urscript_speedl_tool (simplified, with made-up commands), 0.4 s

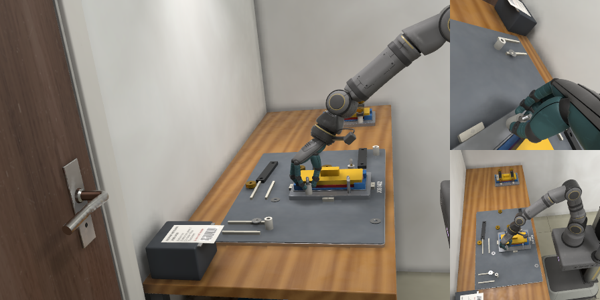R 137 530 1249, 0 100 0, -99 0 -11, 11, tips 13 26 104, 18 49 105, 3 50 105. Base. Camera 1338, -4 31 95, 99 14 0

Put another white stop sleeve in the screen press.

speedl(in_tool([-0.002, 0.001, 0.000, 0.00, 0.00, 0.00]), a=5)
rq_move(200)
set_thumb([0.000, -0.013, 0.001])
set_index([0.000, 0.013, 0.000])
set_middle([0.000, 0.013, 0.000])
set_base([0.000, 0.000, 0.000])
